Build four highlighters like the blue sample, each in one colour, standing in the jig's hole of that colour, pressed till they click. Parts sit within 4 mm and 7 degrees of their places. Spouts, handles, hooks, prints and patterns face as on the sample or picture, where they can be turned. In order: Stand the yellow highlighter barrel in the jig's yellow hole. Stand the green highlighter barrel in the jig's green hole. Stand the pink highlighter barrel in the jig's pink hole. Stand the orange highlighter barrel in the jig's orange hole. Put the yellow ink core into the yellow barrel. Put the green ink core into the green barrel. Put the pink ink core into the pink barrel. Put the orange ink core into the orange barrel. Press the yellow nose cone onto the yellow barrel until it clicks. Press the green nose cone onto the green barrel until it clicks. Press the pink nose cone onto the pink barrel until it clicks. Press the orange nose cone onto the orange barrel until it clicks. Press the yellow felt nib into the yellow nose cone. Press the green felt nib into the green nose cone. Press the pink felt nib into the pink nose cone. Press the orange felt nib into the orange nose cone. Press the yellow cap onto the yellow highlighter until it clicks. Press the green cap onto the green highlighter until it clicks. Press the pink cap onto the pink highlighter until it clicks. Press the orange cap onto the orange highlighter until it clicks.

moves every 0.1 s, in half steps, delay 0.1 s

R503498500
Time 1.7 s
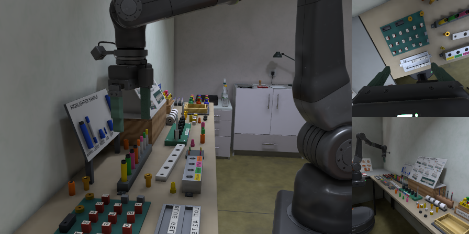C513 R478542410500600500535500594110e563449406

B501498500
B502491500
R501500502 B504482500
B507472500
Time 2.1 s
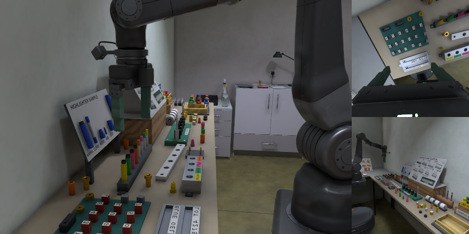C513 R478542412500600500535500594110e564449407

B509464500
B511457499
B513451499
B514446500
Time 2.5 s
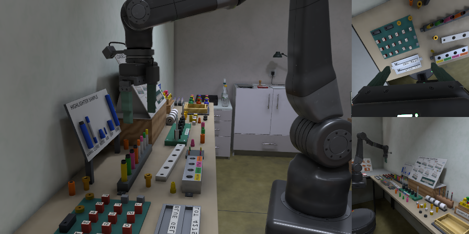C513 R480542430500600500536500593110e566449423

B515441500
B516437499
B516435499
B516434499
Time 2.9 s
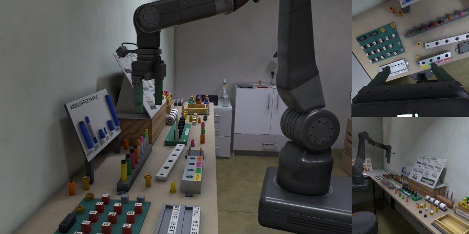C513 R483542458500600500536500593110e568449449

B517435500
B517436500
B515439499
B514443499
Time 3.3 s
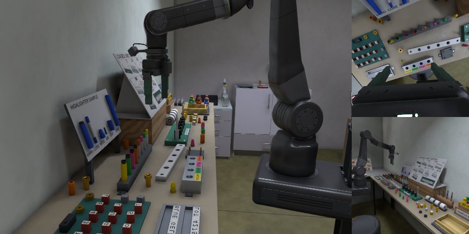C513 R487542487500600500536500593110e572449479

B513448500
B512454500
B510461499
B508469499
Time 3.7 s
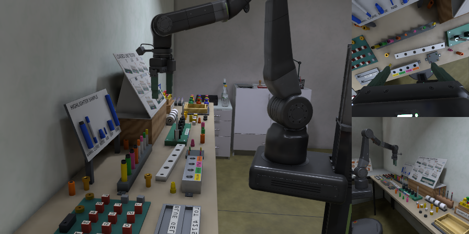C513 R489542511500600500536500593110e575449503

B506477500
B504486500
B501494500
hold
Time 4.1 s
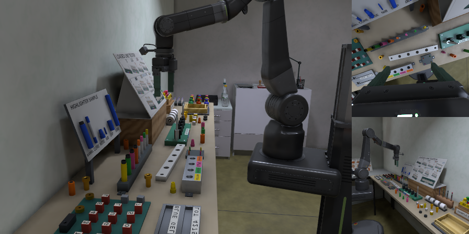C513 R490542520500600500536500593110e576449514

hold
hold
hold
R497492492500500500460
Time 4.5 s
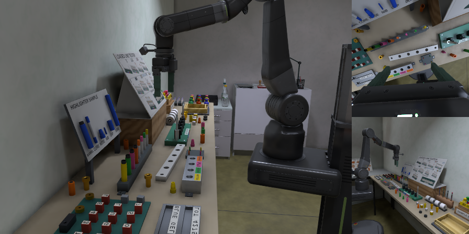C513 R491542519500600500536500593110e576449514

R491488482500498500460
R480510462500494500460
R471536444500492500500
R463552430500492500500
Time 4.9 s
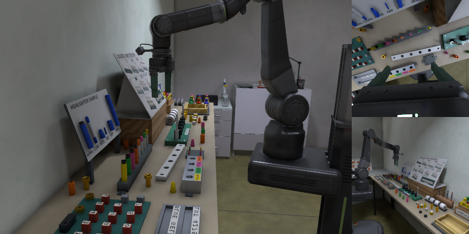C513 R487543513500600500533500594100e574450513

R460556422498490501460
R458558421498488501463
R460558422498490501500
R460558422498490501500
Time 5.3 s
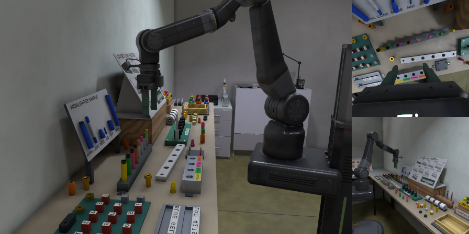C513 R478556496501600500526500597056e561455506

R460556422498490501500
R460556422500490503500
R461558424500490503500
R463554427500490500500
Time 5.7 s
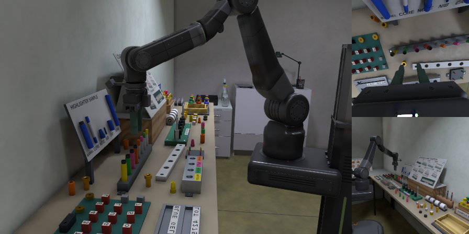C513 R469569478500600500518500598033e549463496

R467548435500490500500
R476538453498492501500
R486526473
R494510489
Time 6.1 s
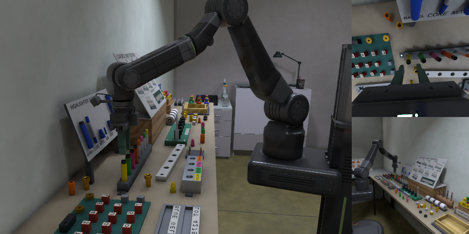C513 R461580465500600500512500599033e538473485

hold
hold
R504498502
R504500502
R502512503
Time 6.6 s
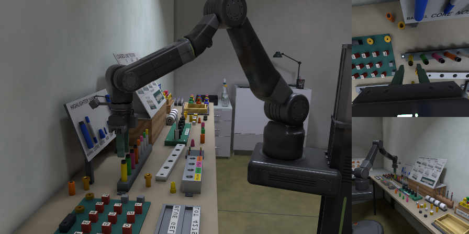C513 R461581465500600500512500599033e538474485

R502526503
R501536502
R501540502
R501534502
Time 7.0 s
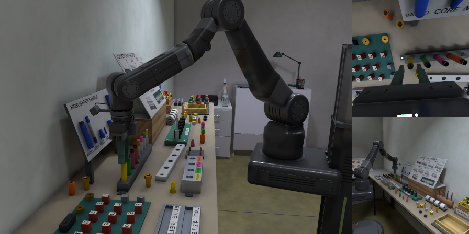C513 R461588465500600500512500599033e535477484

R504526502
R504514502
hold
hold
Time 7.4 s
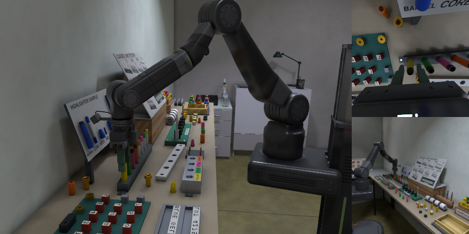C513 R461592465500600500512500599033e534478483

R503496500500500500481
hold
hold
R501498502
hold
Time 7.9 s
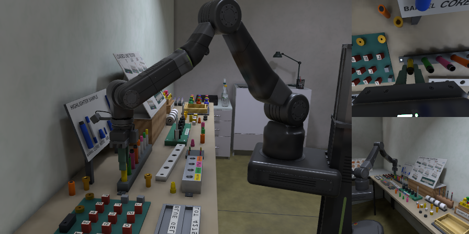C513 R461592465500600500512500599018e534478483

hold
R503498500500500500494
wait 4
R504496502
hold
hold
hold
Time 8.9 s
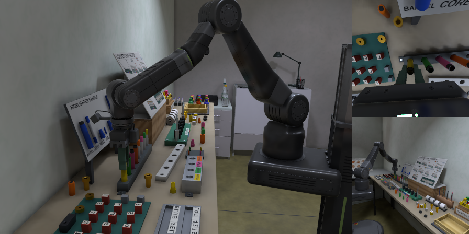C513 R461592465500600500512500599018e534478483

R503482500
R503464500
R504444502
R508432501
R530432499
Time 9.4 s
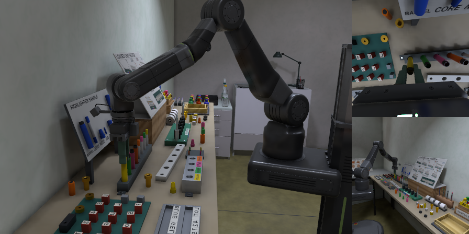C513 R462583465500600500512500599018e538473485

R556444500
R581470500
R594494500
R600504501
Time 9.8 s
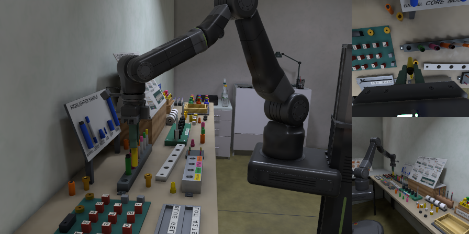C513 R473574465500600500512500599018e548466488

R601506500
R601506500
R598506499
R591506500
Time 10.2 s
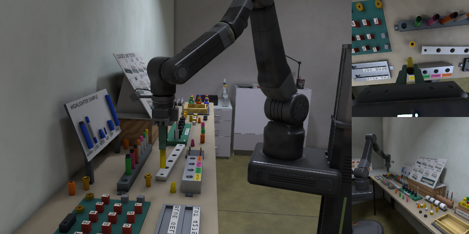C513 R494575465500600500512500599018e562458490

R581508500
R556512500
R530516502
R511510501
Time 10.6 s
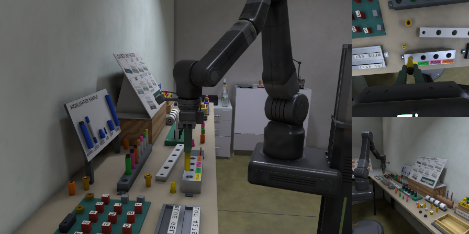C513 R511577464500600500512500599018e571454492

hold
hold
R500500503
hold
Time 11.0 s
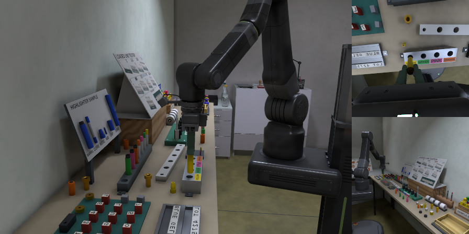C513 R513579464500600500512500599018e571454492

R502510503
R502518503
R501522502
R501524502
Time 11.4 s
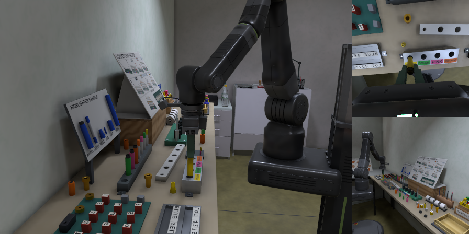C513 R513582465500600500512500599018e570454491

R501532502
R502542503
R502536503
R501524502500500500516
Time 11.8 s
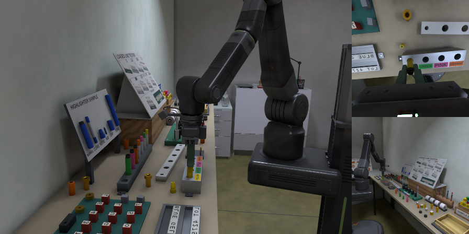C513 R513590465500600500512500599018e565457487

R501512502
hold
hold
hold
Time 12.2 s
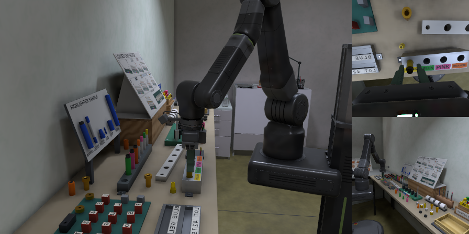C513 R513592465500600500512500599034e563459485

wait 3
R501480502
R500460503
R492446503
R479446506
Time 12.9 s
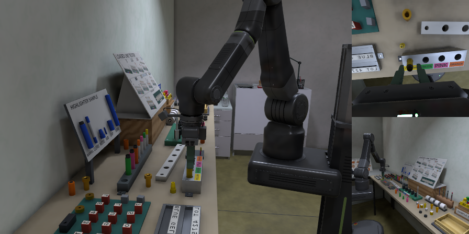C513 R513588465500600500512500599034e566457488

R448466515
R419486523
R403496525
R397498527
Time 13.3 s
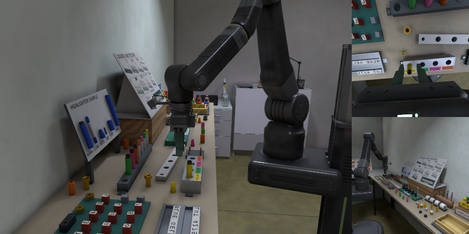C513 R499580468500600500512500599034e560458491

R395498528
R398498529
R404496527
R412496523500500503500
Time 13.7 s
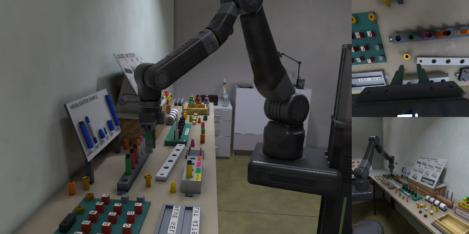C513 R479580473501600500512500599034e549464491

R435500518
R460504511
R484502505
hold
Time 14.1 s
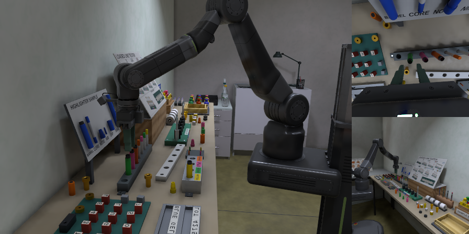C513 R463580477500600500512500599034e539470491

hold
hold
R501512502
R501526502
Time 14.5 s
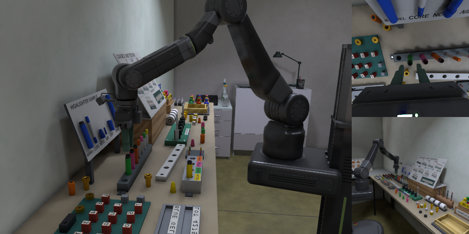C513 R463580477500600500512500599034e539470491

R503536500
R503540500
R503536500
R501526502
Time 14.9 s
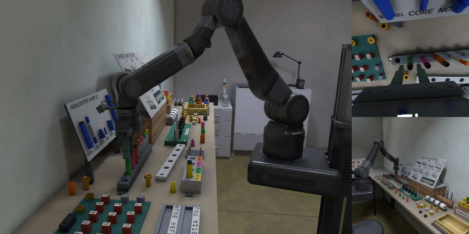C513 R463588477500600500512500599034e536474490

R503514500
hold
hold
R502498503500500500480
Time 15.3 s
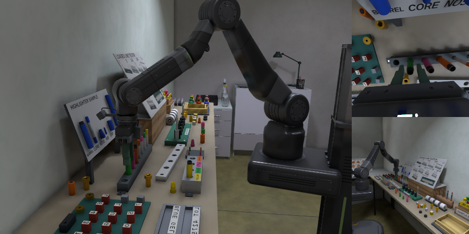C513 R463592477500600500512500599034e534475489

hold
hold
hold
hold
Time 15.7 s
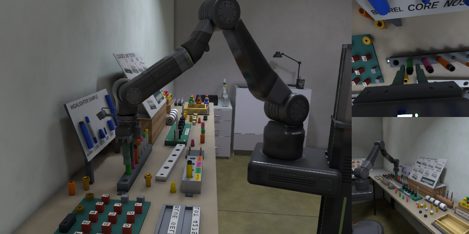C513 R463592477500600500512500599018e534475489

hold
hold
R503496500500500500494
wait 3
R501482502
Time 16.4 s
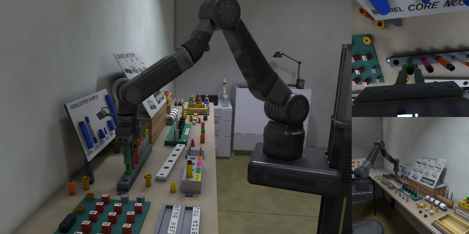C513 R463592477500600500512500599018e534475489

R501464502
R503444500
R510432500
R531432501
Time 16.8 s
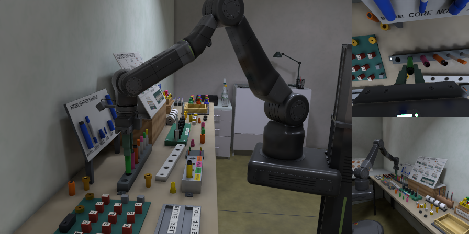C513 R463583477500600500512500599018e537472491

R557444501
R580470501
R595494502
R601506502
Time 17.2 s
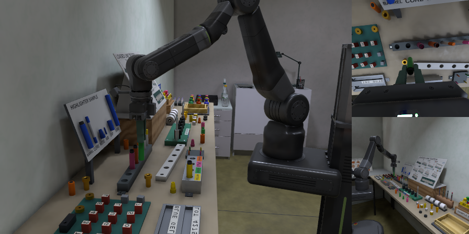C513 R476574477499600500512500599018e549463494

R602506501
R602506501
R600506501
R592506501
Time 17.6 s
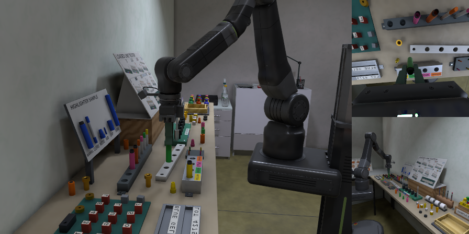C513 R499576477499600500512500599018e563456496

R581508503
R555512503
R530516502
R511512501
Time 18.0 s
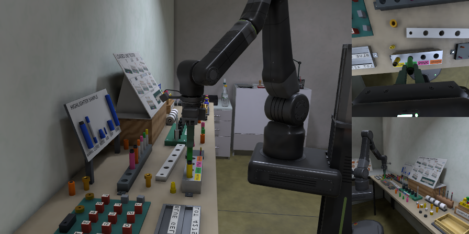C513 R514578478499600500512500599018e573452498

hold
R501498502
hold
R501500502
R501510502
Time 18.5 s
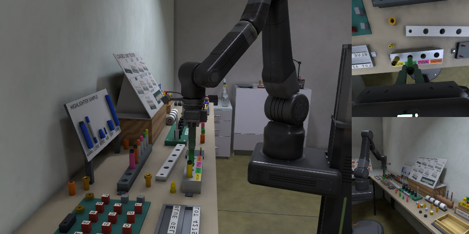C513 R514579478500600500512500599018e573452498

R502518503
R502520503
R500522503
R501534502
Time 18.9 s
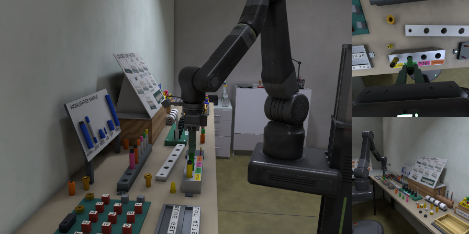C513 R514583478500600500512500599018e571453496

R501544502
R501536502
R501524502500500500515
R501512502
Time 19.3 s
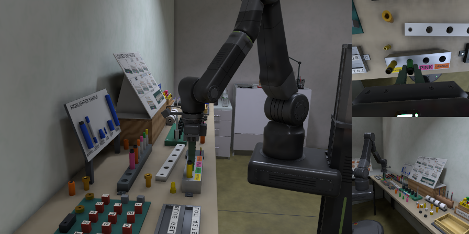C513 R514591478500600500512500599018e565456492

hold
hold
hold
R501498502
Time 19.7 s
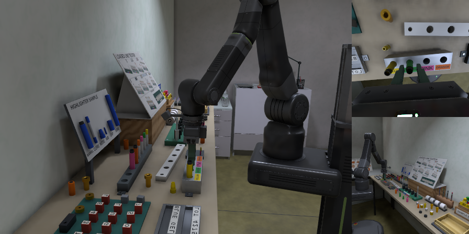C513 R514592478500600500512500599033e564457492

hold
hold
hold
R501480502
R500460503
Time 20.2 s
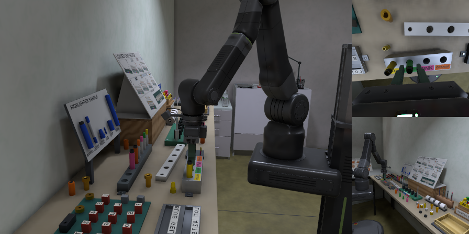C513 R514592478500600500512500599033e564456492

R492448503
R479446506
R450464514
R419486520
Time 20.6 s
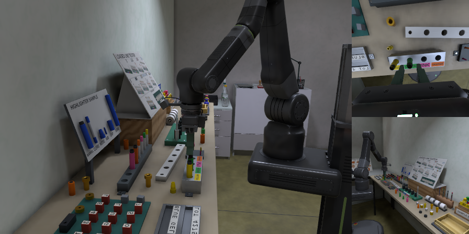C513 R512582478500600500512500599033e570453496

R402498524
R397500524
R396498526
R396496526
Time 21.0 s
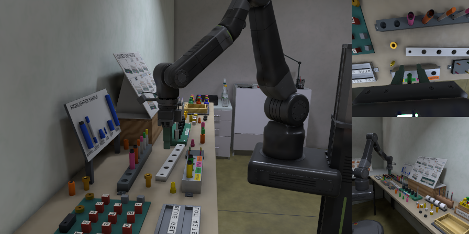C513 R492580483500600500512500599033e558458496

R402496524
R413498522
R435500518
R460502511
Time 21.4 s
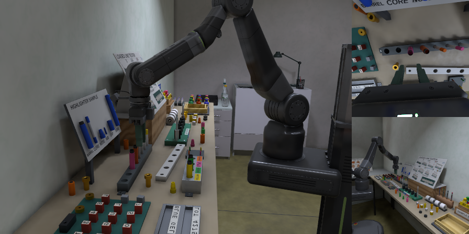C513 R470580488501600500512500599033e543466497

R484502505
R498500501
hold
hold
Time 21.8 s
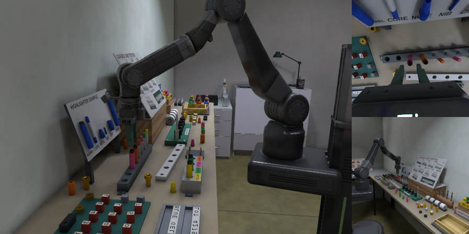C513 R464581489500600500512500599033e540469497

R501512502
R501528502
R503538500
R503540500
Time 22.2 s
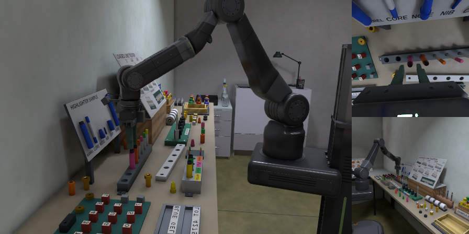C513 R464585489500600500512500599033e537471496

R503536500
R504526502
R504512502
R501502502
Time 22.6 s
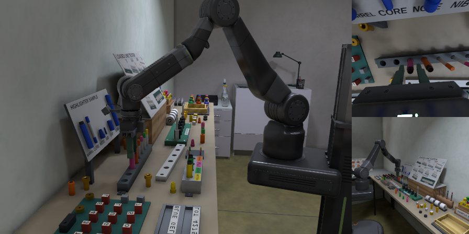C513 R464592489500600500512500599033e535473495

hold
R503498500500500500481
R503498500
hold
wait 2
